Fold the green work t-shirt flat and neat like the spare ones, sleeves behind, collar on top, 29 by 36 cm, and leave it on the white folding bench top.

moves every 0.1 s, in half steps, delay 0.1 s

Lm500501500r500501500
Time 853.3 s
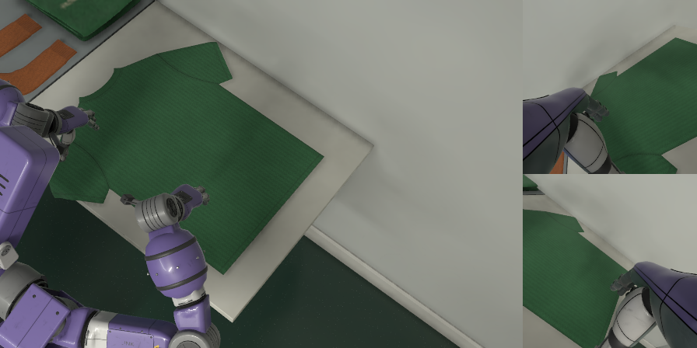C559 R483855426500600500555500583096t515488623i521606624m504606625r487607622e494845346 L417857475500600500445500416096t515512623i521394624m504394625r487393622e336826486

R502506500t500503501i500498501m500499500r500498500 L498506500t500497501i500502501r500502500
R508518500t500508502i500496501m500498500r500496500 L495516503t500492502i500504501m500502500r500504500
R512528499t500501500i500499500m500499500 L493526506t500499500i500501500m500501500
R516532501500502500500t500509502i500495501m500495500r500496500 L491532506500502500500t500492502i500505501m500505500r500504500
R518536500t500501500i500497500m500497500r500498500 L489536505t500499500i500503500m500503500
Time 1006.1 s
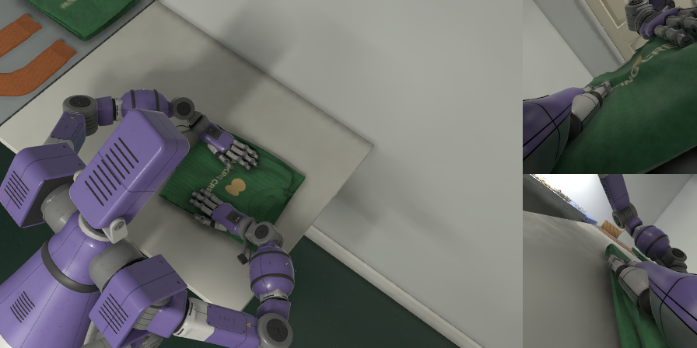C559 R505936459471592525429462559030t556604574i527643597m504654602r482645597e538888363 L513936512534592482419538544029t555396574i527356597m504347602r482354596e408891516

Lm500501502
hold
Lt501500500
hold
Rr500497504
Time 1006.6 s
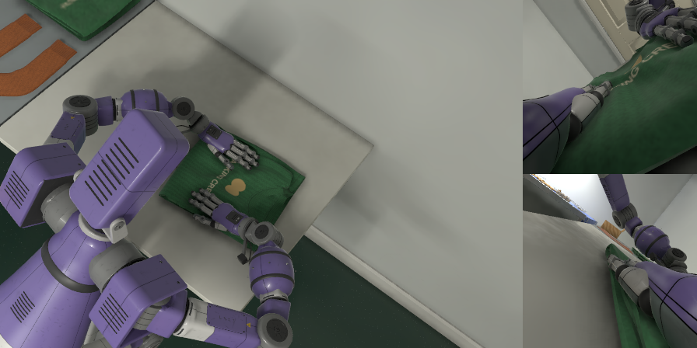C559 R505936459471592525429462559030t556604574i527643597m504654602r482645597e538888363 L513936512534592482419538544029t556396574i527357597m504347602r482355597e408891516

hold
R500500500 L498502502
R500492500m501498502 L498492502
R502482500e506482501 L500480500m500502501
R502472500m500499501 L500472500
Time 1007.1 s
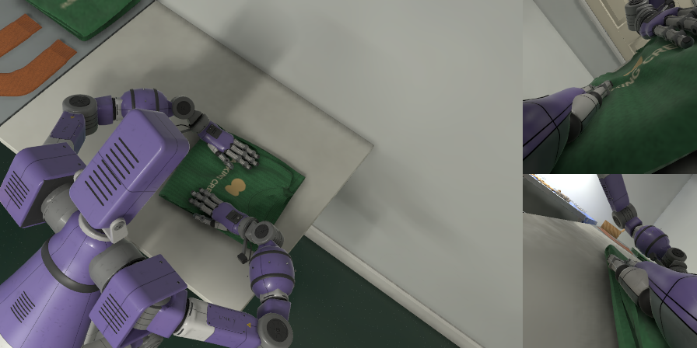C559 R505935459471592525429462559029t556604574i527643597m505652603r482644599e538888363 L513935512533592482419538545029t556396574i527357598m504347603r482355597e408890516

R500468502i500500499m500500499r500499501 L498468502m500500499
R497468505m499501498r500501499 L495468505i500499499m500498498
R494470511r500502497 L488470509i500498498
R490472519500498500500r500502497 L477472517
R484476530500496500500m500501500 L465476528
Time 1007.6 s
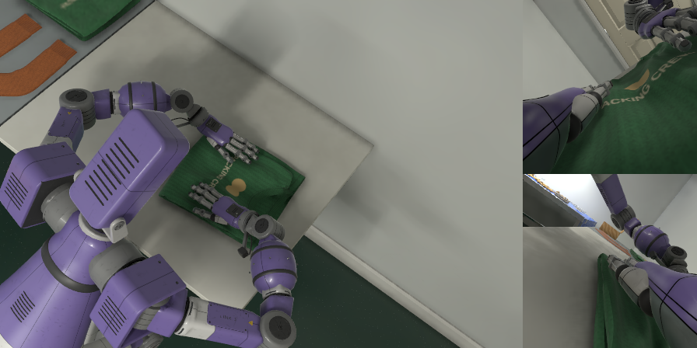C559 R504927461471593524429463560029t556604574i527643597m504653602r482644599e540884364 L511927513533593482419537545029t556396574i527357598m504347602r482355597e407886518

R480482539500496498500 L457482536500502500500
R477488546498496498500 L448488542
R474492551498496498500e503494559 L441494548500502502500
R473500553500496498500e499498562 L439500548
R473506553500496498500e495504561 L440506546
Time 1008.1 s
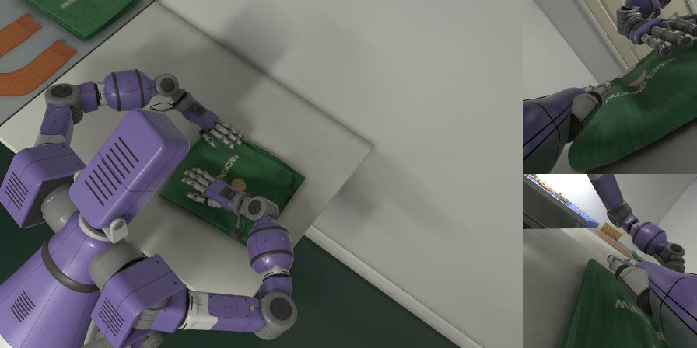C559 R499923471472593522426464557030t556604574i527643596m504654602r482645597e540883375 L499923523532593482419537546029t556396574i527357597m504347602r482355597e398883519

R476512548500496498500e492508555 L446512543
R480516539e491508545 L455518536500502502500
R484522532500498498500 L464522530
R490528521 L476528520
R494530511 L486530511e498502498
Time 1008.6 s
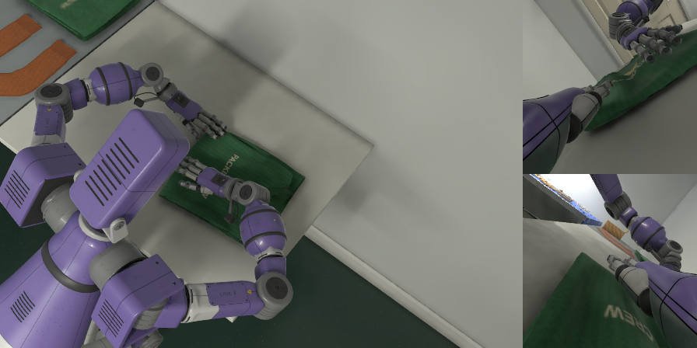C559 R494927482472594520424466555030t556604574i527643596m504654602r482645597e538884388 L487927532531593482419536547029t556396574i527357597m504347602r482355597e391883519

R497530505 L495530503
R500530502 L498530502
R500532500 L500532500
R500526500 L500526500
L500514500r500501501
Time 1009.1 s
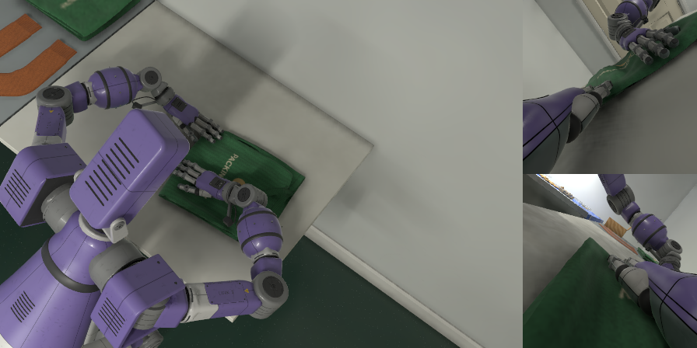C559 R493935483472594520424466556030t556604574i527643596m504654602r482645597e536889390 L485935533531593482419536547029t556396574i527357597m504347602r482354596e392885518

R500504500i500500501 L500506500
hold
Ri499500501 Lm500501501r500501502
Lm500501502
Lr500502503
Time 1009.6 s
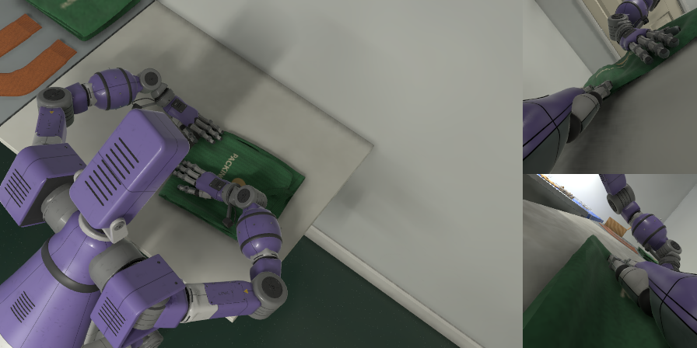C559 R493936483472594520424465555030t556604574i527644596m504654602r482645597e536890390 L485936533532593482419537547030t556396574i527356597m504346601r482354596e392886518

Ri500499501
Lm501502502
Ri500499501
hold
R500500500t499500500i500499501r500500501 L500500500r500502501
R500490500 L500492500i500501501
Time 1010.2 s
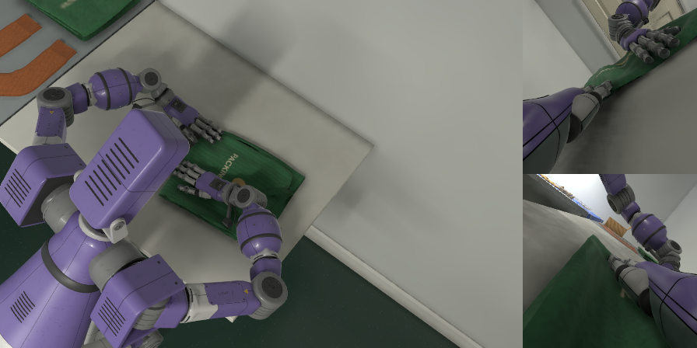C559 R493936483472594520424465555030t556604574i527644597m504654602r482645597e536890390 L485936533532593482419537546030t556396574i527356597m504346602r482355597e392886518

R500478500 L500480500r500502501
R500470500 L500472500
R500470498r500500499 L498468498i500500499m500500499r500499500
R496470493500498500500e509480494 L492470492
R495472485r500500499e511478485 L486474485r500499499
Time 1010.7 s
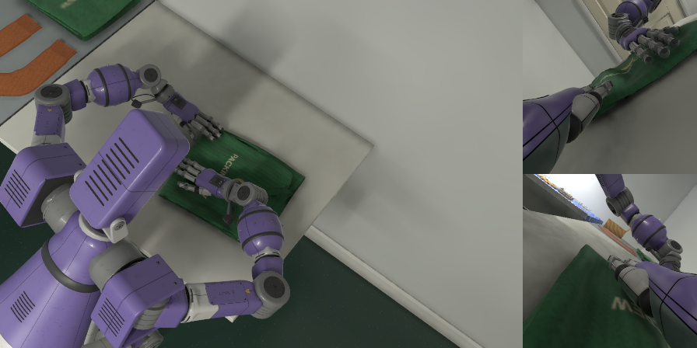C559 R493930483472594520424466555029t555604574i526643597m504654602r482645598e537887390 L485930533531593482419536547028t556396574i527357597m505348603r482356598e391883518

R490476473500498500500 L479478478i500499500
R486484466 L473486471
R483490461500498500500i500500499 L468492466
R480498457500496500500 L465500461
R483504459 L465508463
